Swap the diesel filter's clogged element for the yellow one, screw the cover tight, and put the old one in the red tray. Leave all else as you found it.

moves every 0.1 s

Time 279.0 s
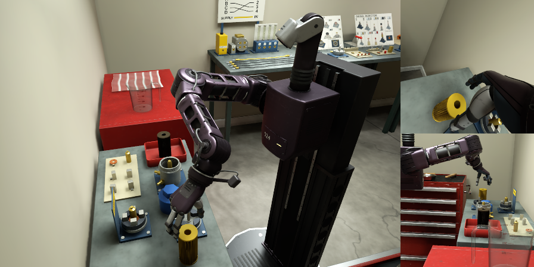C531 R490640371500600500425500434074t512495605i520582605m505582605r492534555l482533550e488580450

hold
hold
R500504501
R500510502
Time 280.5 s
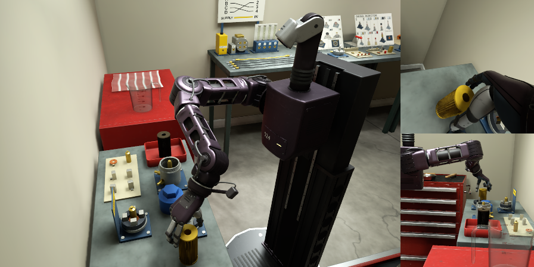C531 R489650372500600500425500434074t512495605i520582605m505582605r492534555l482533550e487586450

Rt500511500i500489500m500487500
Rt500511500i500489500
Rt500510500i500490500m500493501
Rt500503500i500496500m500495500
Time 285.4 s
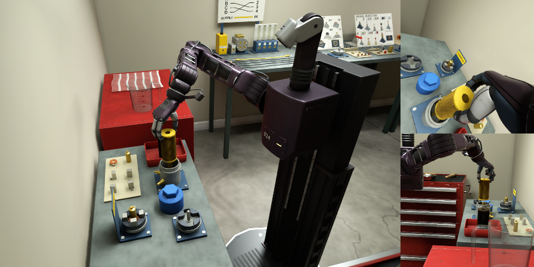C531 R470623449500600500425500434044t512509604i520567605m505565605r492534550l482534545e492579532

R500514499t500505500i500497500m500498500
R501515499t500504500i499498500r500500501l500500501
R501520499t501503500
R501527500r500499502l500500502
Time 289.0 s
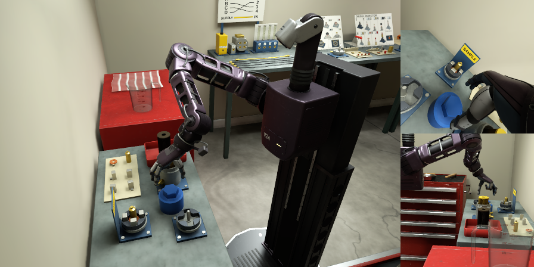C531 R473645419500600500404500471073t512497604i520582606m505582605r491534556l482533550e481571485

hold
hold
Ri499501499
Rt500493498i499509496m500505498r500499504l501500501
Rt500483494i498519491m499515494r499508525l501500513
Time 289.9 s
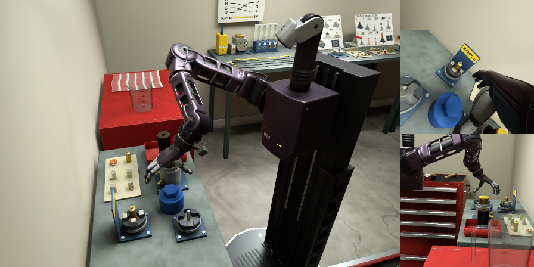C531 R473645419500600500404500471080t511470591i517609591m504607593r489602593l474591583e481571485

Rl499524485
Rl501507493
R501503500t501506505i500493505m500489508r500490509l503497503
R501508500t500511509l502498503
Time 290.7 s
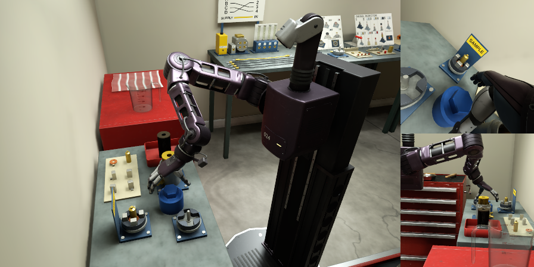C531 R473657419500600500404500471080t513478597i517600598m503599600r489600596l476597579e479578483

R501527500t500500499
R501518500i500498501
R501510500t500507503i500495502m500498501
Rt502501501i501500500m500500499
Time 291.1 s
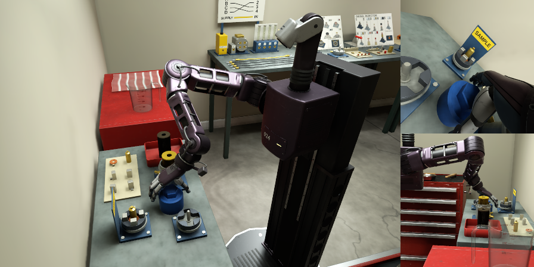C531 R473663419500600500404500471080t513481598i517596600m503598600r489599596l477597579e477583481

Rt501500500m500501499
Rt500498500
Ri500501499m500501500
hold
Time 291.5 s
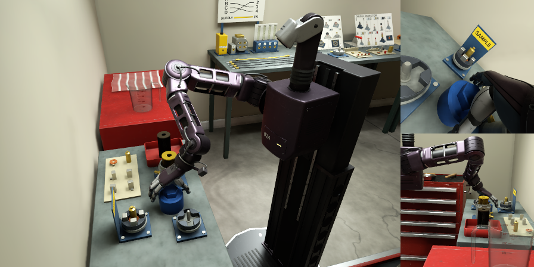C531 R473664419500600500404500471080t513480598i518598599m503600599r489599596l477597579e477583481

hold
Rt500509505i500489507m500488506r500489506l500490508
Rt500512506
Rt500512505i500487506m500488505r500489505l500491506
Rt500512502i500491502m500489501r500490501l500492504
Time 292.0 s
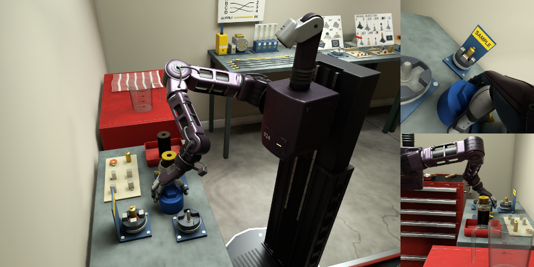C531 R473663419500600500404500471080t513489603i518588605m503588605r490589602l476587586e477583481

Rt499500500i500501500m500495500r500494500
Rm500496500r500495500
Rt500506502i499496501m500500501
Rt502525504i499487503m500495501r500498500
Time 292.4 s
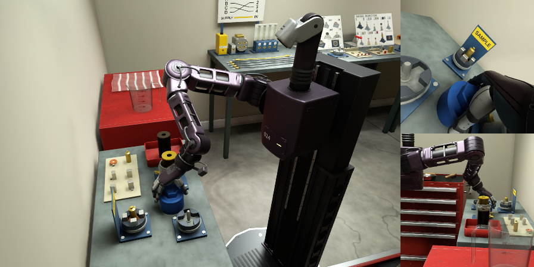C531 R473663419500600500404500471080t512489603i518587605m503582605r490582602l476581589e477583481

Rt503542501i499479503m500490500
Rt503545499i499478503m500490499
R501497499t502546499i499475502m500486499r500496500l500497502
R501490499501498500500i499473501m500485498
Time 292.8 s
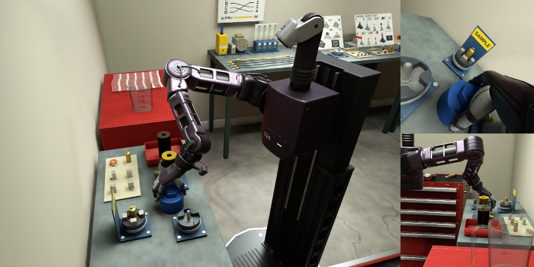C531 R473663419500600499404499471077t513494604i517585605m503582606r490580602l476581589e477583481

R501475499501495500500
R501458500500492500500i500475501e508470518
R501447500500490500500i500477501m501484499r500493500e512463522
R502442499500488500500e515463525
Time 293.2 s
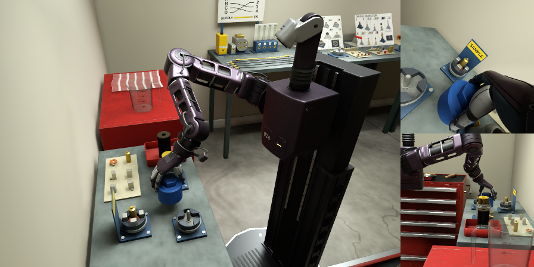C531 R473649419500600500407500462075t513495605i518582606m503582605r489578602l476578590e480573487

R502444499500488500500e515469525
R501449500500488500500e514476525
R500462505500484500500e510486529
R500476511500476500500
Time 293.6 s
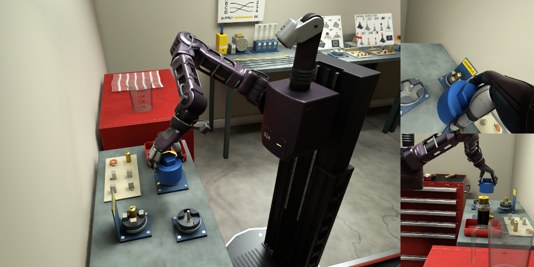C531 R473629420500600500416500446075t513495605i518583606m503582605r489577602l476578591e486563497

R499489518500467500500t501543498r500495500
R498497523500460500500
R498501525500456500500
R498502525500454500500e501535540
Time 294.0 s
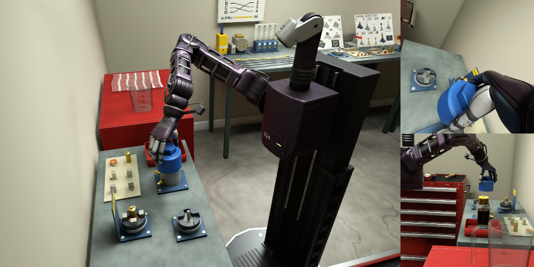C531 R472627429501600500453500412075t513495605i518583606m503582605r489577602l476578591e487570515

R498502525500454501500t500542499e499538530
R498502526500453501500e498534520
R498501527500453501500e498526512
R499501526500453500500e496520503
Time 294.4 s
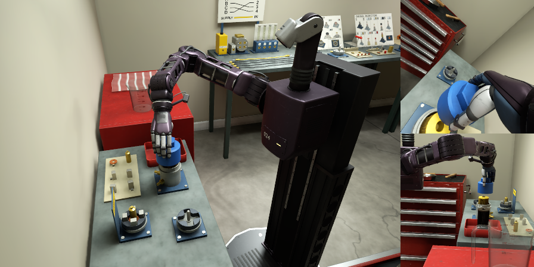C531 R471628439500600499514499401075t513495605i518583606m503582605r489577602l476578591e486583525

R499501524501456500500e495511496
R499502521501461500500e494505491
R500503515501469501500
R501506508501479500500
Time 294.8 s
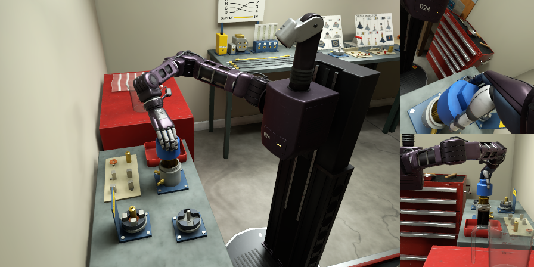C531 R470629448500600499561499421075t513495605i518583606m503582605r489577602l476578591e484587523

R501505503501488500500
R501503501
hold
hold
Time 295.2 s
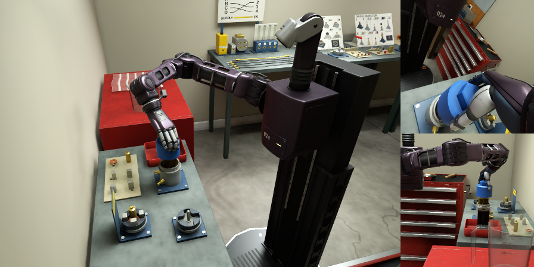C531 R470630449500600500569499428075t513495605i518583606m503582605r489577602l476578591e483588521

hold
hold
R502501499500494500500
R502504499500487500500e497496491
R502509498500476500500e495484479
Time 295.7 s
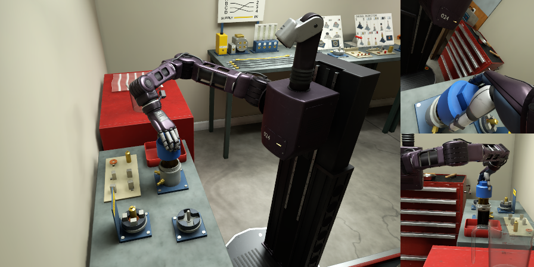C531 R470631449501600500575499434075t513495605i518583606m503582605r489577602l476578591e483587519

R501511498500468501500e496466466
R501511498500469501500e499459461
R501510500500475501500e502463463
R501513501500484500500e500484476
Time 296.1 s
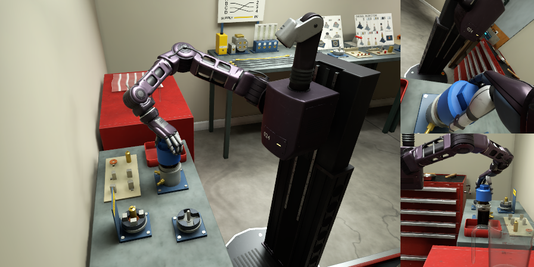C531 R471636448500600500595500468075t513495605i518583606m503582605r489577602l476578591e482574506

R501515501500492500500e497504491
R501514500e495513500
R501509500t499542499m501483499r501496501e496511502
R501504499e498506502
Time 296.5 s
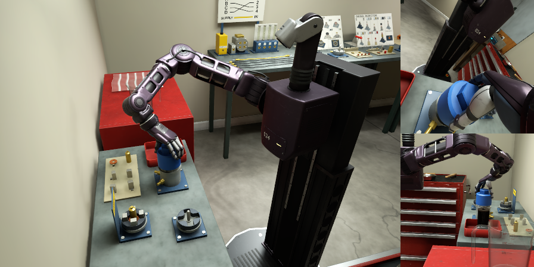C531 R470641449501600500597499474075t513495605i518583606m503582605r489577602l476578591e481576503

R502501499r501494500
hold
hold
R501500500500508500500
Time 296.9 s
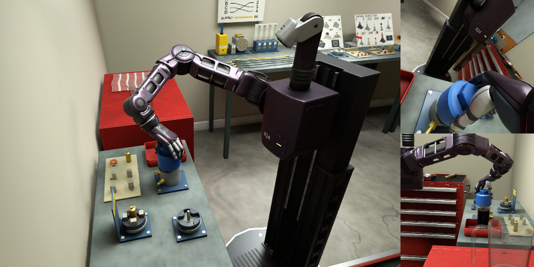C531 R470641448500600500597500474075t512495605i518583606m503582605r490577602l476578591e481577504

R501500500500517500500e501510518
R501500500500528500500e503515529
R501500500500536500500e506519537
R501501500500546500500t502541499i498477501e511521544
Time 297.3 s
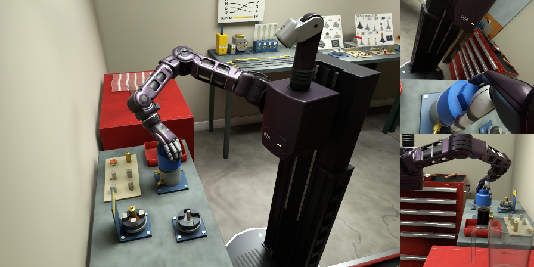C531 R471641449500600500583500444075t511495605i518583606m504582605r490577602l476578591e482581514

R500501500500553500500e516518546
R500501500500556500500
R500501500500557500500t503541499e520502535
R500501500499552500500
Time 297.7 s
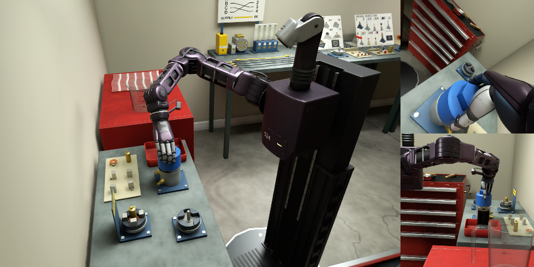C531 R470641448500600501523501403075t512495605i518583606m503582605r490577602l476578591e489585529

R501501500499547500500
R501501500500545500500e508497510
R502501500500545500500
R501501500500546500500
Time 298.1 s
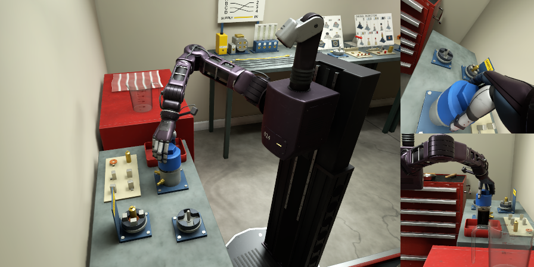C531 R470642448500600500461501408075t512495605i518583605m503582605r490577602l476578591e492583534

R501501500500549501500t503540499
R501501500500554501500
R501501500500558501500
R502501499500558500500e482474448
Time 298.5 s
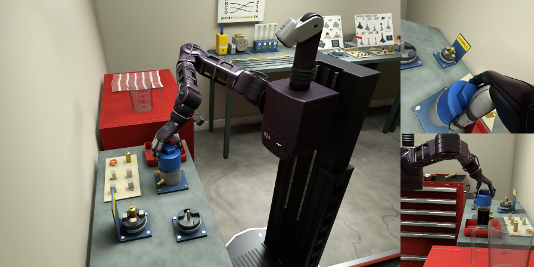C531 R470642449500600500411500455074t514495605i518583605m503582605r490577602l476578591e487580525

R502501499501558500500e490456433
R502501499502557500500e501445424
R502501499502557500500e511447422
R501501500502557500500e519455424
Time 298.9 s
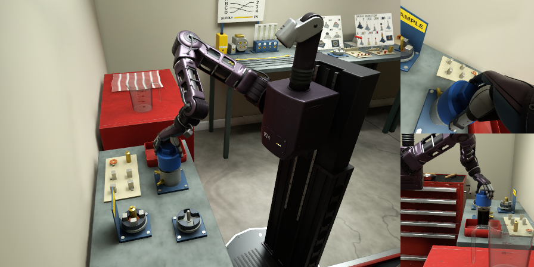C531 R470642449501600499405501531075t514495605i517583605m503582605r489577602l476578591e487562498

R501501500501552501500t500539499e522467434
R501501499501544501500e518481450
R501501499501532500500
R501501499501522500500e504498481
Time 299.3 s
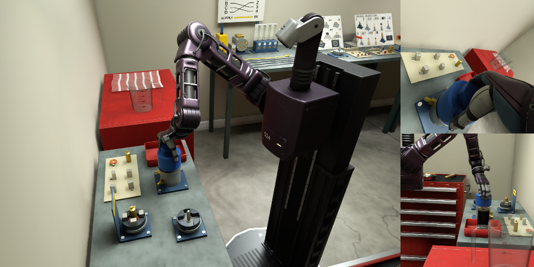C531 R470642449500600500439500580075t514495605i517583605m503582605r489577602l476578591e493553479

R501501499501512500500
hold
hold
Rt499532501i499482502m501486500r500496501
R501501499500499500500t499512502i500493501m500495500r500498500
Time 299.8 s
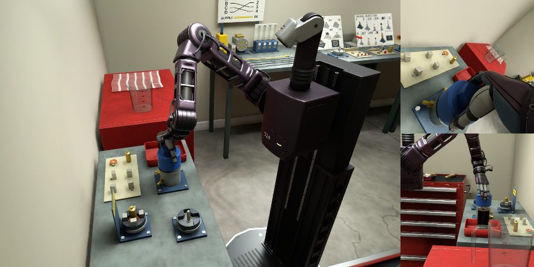C531 R470642449500600500448500586075t513495605i518583605m503582605r489577602l476578591e493553476

R501501499500498500500t500499499i500501500m500501500r500501500l500501500
R501501499501496500500t500497498i500503500m500503500r500503500l500503499
R501501499501492500500t500495497i500503499m500504500r500505500l500504498
R501500499501486500500t500489495i500510495m500513496r501516497l500512493
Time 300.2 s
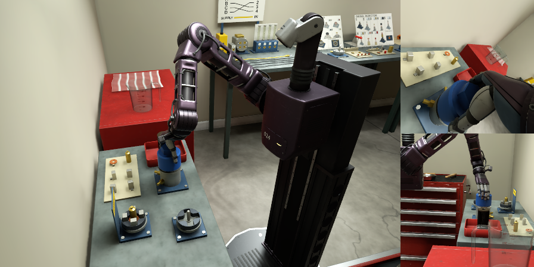C531 R470642448500600500444500583080t514492603i517589604m503586605r489580602l476580590e493553477

R501500500500478500500t499490496i500508495m500511496
R501500499500468500500t499496498i501509494m500507497r500512497l500510494
R501500500500456500500t499499500
R501499500500447500500i501501498l500503498e495504547
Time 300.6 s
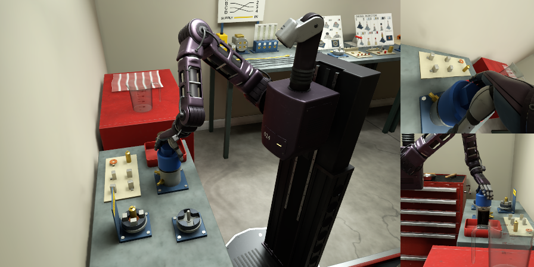C531 R470642448500600500415500553080t513484600i518597600m503596602r489596599l477589585e494551483

R502500500500442500500i500498501l500502498e487521568
R501499499499440500500l500502498e484541584
R500500500499440500500e490554589
R500500500500441500500l499504497e498562582
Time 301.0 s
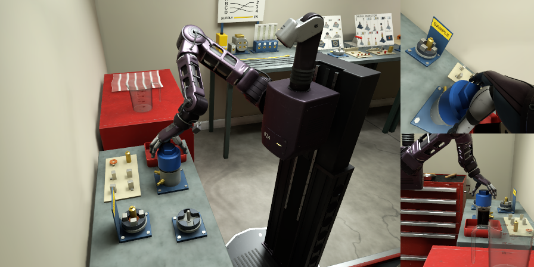C531 R471642448501600500403501476080t512484600i518595601m503596602r489596599l478590584e489564513

R500500500500443501500e506558566
R500499500500446501500
R500499500499450500500l499502499e510523527
R500499499499453500500e505521517
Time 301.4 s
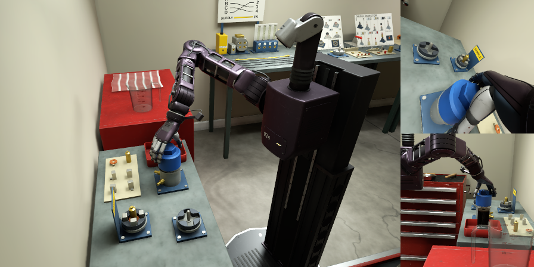C531 R471642449500600501445501416080t512484600i518595601m503596602r489596599l477591583e492580532

R499500499499455500500l499502498e498527508
R499500499500453500500e493530502
R500500499500451500500
R501500499500447500500
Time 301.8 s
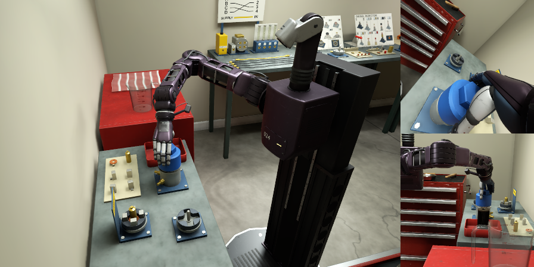C531 R470642449500600501505501400080t512484600i518595601m503596602r489596599l477591584e490590533

R501499498499444500500
R502500498499441500500e479502463
R502500499499440500500
R502500499500444500500e484484455
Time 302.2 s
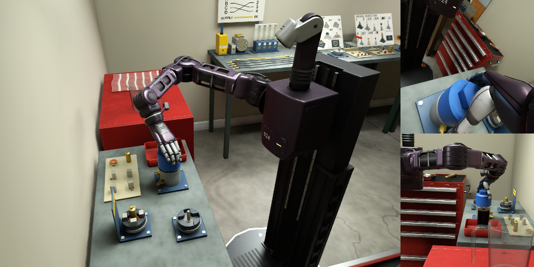C531 R470642449500600500575500433080t512484600i518595601m503596602r489596599l477591584e482591519

R502500498500452500500e491460449
R501499499500464501500e499448451
R500498500500476501500e505456461
R500499501500487501500e505474475
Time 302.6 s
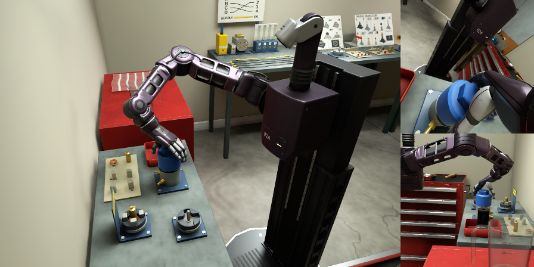C531 R471642448501600500598499480080t512484600i518595601m503596602r489596599l477591584e480576501

R500499501
hold
hold
hold
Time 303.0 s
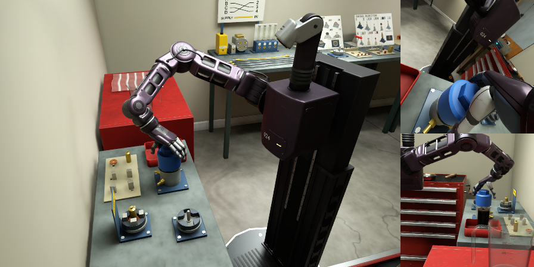C531 R470642448500600499599500484080t512484600i518595601m503596602r489596599l477591584e481573499

hold
hold
R502500500500499500500
hold
R502500500
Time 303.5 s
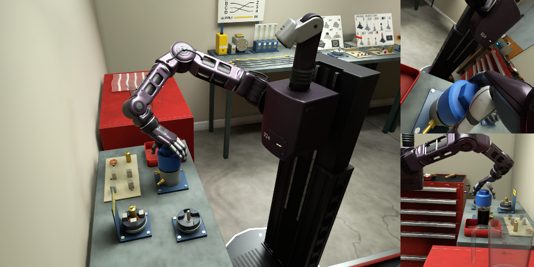C531 R471642449500600499599500485080t512484600i518595601m503596602r489596599l477591584e481573498

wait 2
R501499500500501500500t500505502i500494503m501493503r500492503l500494504
R501499500500503500500t500512504i500489504m501488503r500487503
R501499499500506500500t500511504i500489504m500489503e499504508
R502500499501510500500t500508503i500492502m500491501r500492501l500496502
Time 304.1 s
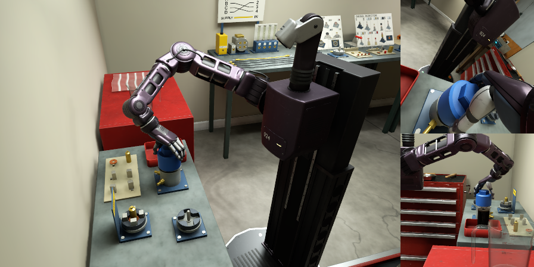C531 R470642449500600499598499481080t512492603i518586604m504586605r489585602l477585587e481573500

R502500500500517500500t500504501i500494501r500495500l500496502e500509520
R501500500500527500500t501507501i499490502r500494500l500495503e502514531
R501500500500541501500t502525502i499483502m500493501e506521545
R501500500500553501500t503537499i499477501m500489500e512523554
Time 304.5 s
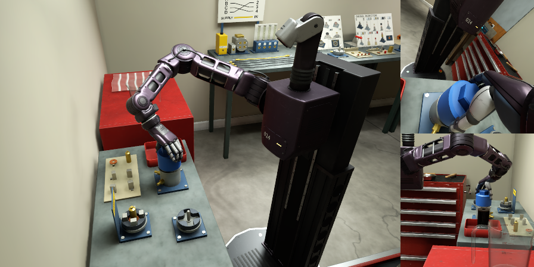C531 R471642448500600500586500449076t512494604i518583605m503583605r489579602l477579590e482578511

R501500500500560500500t502531500i499479501m500490500e517525557
R501500500500561500500t502534501i499474499m500484499r500494501l500495501e519519548
R501500500500557500500t502530502i499475499m500485499
R501500500500551501500t502527503i499477500r501495501
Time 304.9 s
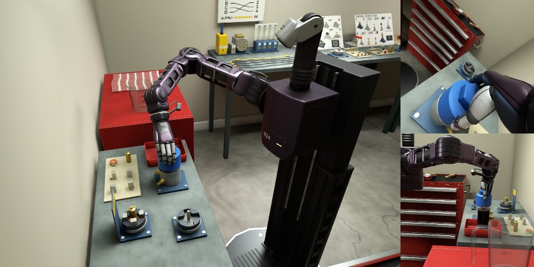C531 R471642448500600501523501403075t512495604i518582605m503582605r489578602l478572592e489585529

R501501500500547500500t502526502i499479500m501487499r501497500
R502501501500544500500m501488500e509495511
R502501501500543500500t502532502i499478500m501487500e503508507
R502501501500546500500t502542499i499472499m501484499r500495500e497516502
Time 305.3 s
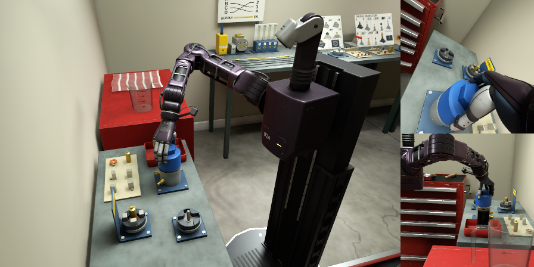C531 R471642448501600501462501407075t512495605i518583604m503583605r489578602l478570593e492583533

R502501500500552501500t502541499
R502501500500558501500t502536500i499473499
R502500500500560501500t502534501i499474500r501495500e480484458
R502501499500561501500t502533501m500485499e482466443
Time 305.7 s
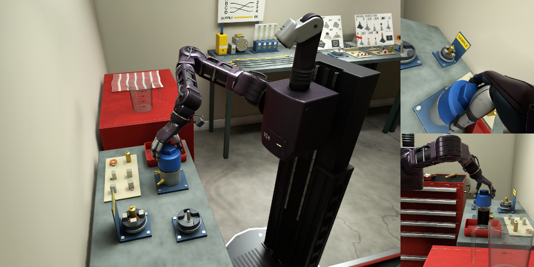C531 R470642448501600500409501458075t513495605i518583604m503583605r489578602l478570593e487582525

R502501499501561501500t501537500i499473499m500484499e491447427
R502500500501562501500t502541499i498471499m500483499r501495500e503442421
R502500500502563501500t502543499i499470499r501494500e510450422
R502500500502558501500m501482499e515463431
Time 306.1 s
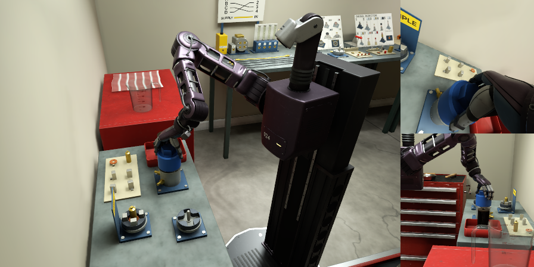C531 R470643448501600499408501539075t513495605i518582604m503582605r489577602l478571593e486563496

R502500500501550501500t502543498l499502499e518472443
R502500500501539501500e517480456
R502500500501527500500e514487468
R502500500501516500500e510492479
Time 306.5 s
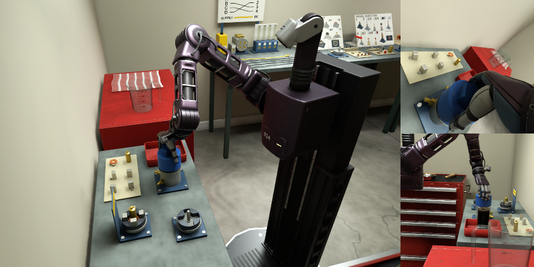C531 R470643449500600500442501582074t513495605i519582604m503582605r489577602l477570593e492554479

R502500500501508500500
hold
hold
Rt500535501i498475500m500486500r500495500l500500499
R501500499501499501500t500513502i499491501m500495500r500498500l500501500
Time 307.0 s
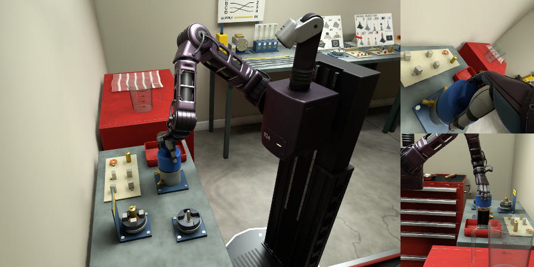C531 R471643449501600500448501586075t514495605i519582604m503582605r489577602l477569593e493553476

R501500499500498501500t500499499i500501500m500501500r500501500
R502500499500497500500t500497498i501503500m500503500r500503500l499504499
R501500499501492500500t500496498i501505500m500505500r500505500l500505499
R501499499501486500500t503488494i500514495m500514496r500516497l499516493
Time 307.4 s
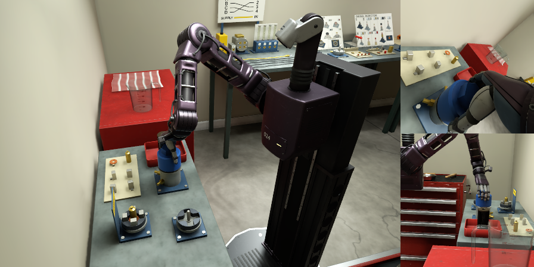C531 R471643449501600500444500583080t514492603i519587604m503585605r489580602l477571593e493553477

R501499500500477501500t498489495i499513494m500511496l500519492
R501499500500469500500t498495498i499507496m500507497r500512497
R501500500500457500500i499500500l500508495
R501500500500447500500l499505496e494505547
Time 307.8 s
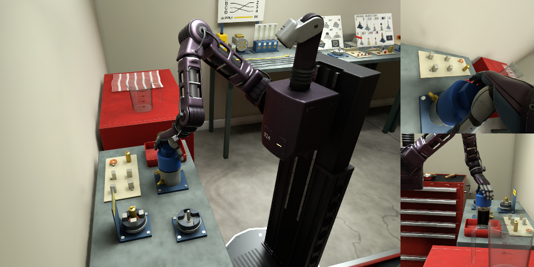C531 R470643449500600500415500553080t513483600i518597600m503596602r489596599l477589584e494551483

R502500499500441500500t501500500i500498501e486521568
R501499499499440500500t501500500e484540584
R500499500499441500500t500499500i500499500e490555588
R500500500499441500500t499500500e499561582
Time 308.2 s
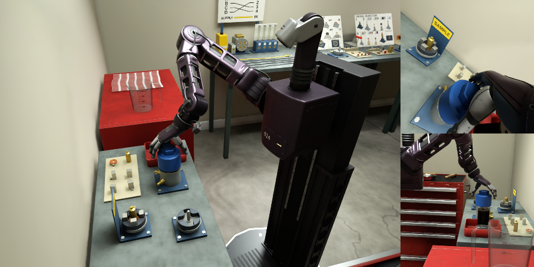C531 R471643448501600501403501475080t513483600i518595601m503596602r489596599l476593582e489564513

R500500500499444501500e507556566
R500500500500446501500e511538545
R500500499500450500500
R499499498499453500500e504521515
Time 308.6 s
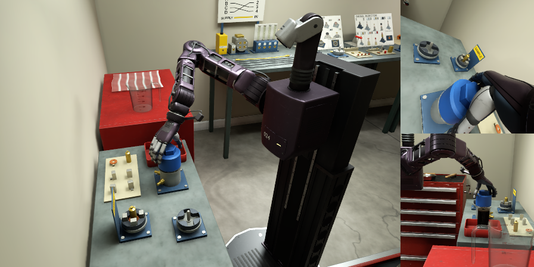C531 R471643449500600501446501416080t512484600i518595601m503596602r489596599l476593582e492580532

R499499498499455500500e498527509
R499500500499454500500e494531504
R500500500500452500500
R501499499500448500500
